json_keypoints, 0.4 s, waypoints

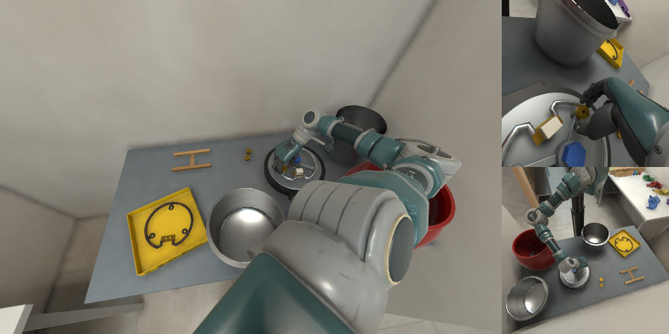R 279 -464 100, 1 0 -100, 30 96 0, 34, tips 15 22 125, 24 71 125, 7 71 125, -10 40 66, -22 39 59. Base. Head -48 56. Camera 98 -60 734, 37 -41 -83, -74 -67 0
{"arm": {"points": [278.3, -464.5, 220.2, 271.3, -490.1, 100.1, 287.2, -438.6, 100.3], "thumb": [15.3, 22.4, 124.8], "index": [23.7, 71.5, 125.0], "middle": [6.9, 71.1, 124.8], "ring": [-10.0, 40.2, 65.9], "little": [-21.7, 39.0, 59.2]}, "base": [0.0, 0.0, 0.000], "head": [-0.838, 0.976]}

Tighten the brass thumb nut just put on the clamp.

{"arm": {"points": [281.2, -465.6, 221.8, 291.6, -484.0, 101.9, 271.6, -447.0, 101.8], "thumb": [15.3, 28.4, 123.8], "index": [23.7, 65.5, 125.0], "middle": [6.4, 65.2, 125.3], "ring": [-10.0, 40.2, 65.8], "little": [-21.5, 39.1, 59.2]}, "base": [-0.2, -0.1, 0.000], "head": [-0.837, 0.976]}
